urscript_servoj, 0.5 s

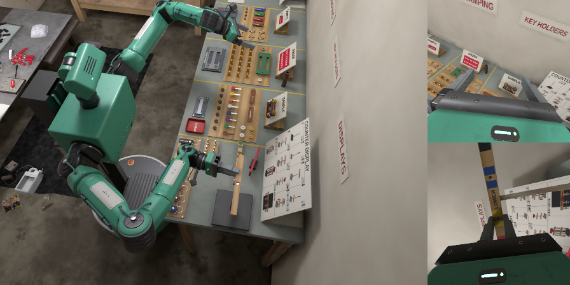R joints 112 33 -117 122 9 -93 21, 662 -149 302, 99 -17 0, 0 0 -100, 21. L joints 130 69 -99 110 62 -81 -121, 627 449 448, 81 29 -51, 34 -94 0, 110. Torso joints 573. Base. Camera 651 -632 1299, -8 51 -85, 98 17 1
servoj([1.9587, 0.5816, -2.0388, 2.1372, 0.1653, -1.6206, 0.3736]) # right
rq_move(205) # right
servoj([2.2697, 1.1960, -1.7347, 1.9212, 1.0805, -1.4099, -2.1081]) # left
rq_move(0) # left
set_torso([0.573])
set_base([0.000, 0.000, 0.0000])

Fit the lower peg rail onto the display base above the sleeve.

servoj([1.8272, 0.5379, -2.1251, 2.1075, 0.0276, -1.6777, 0.4729]) # right
rq_move(254) # right
set_base([0.000, 0.000, 0.0001])
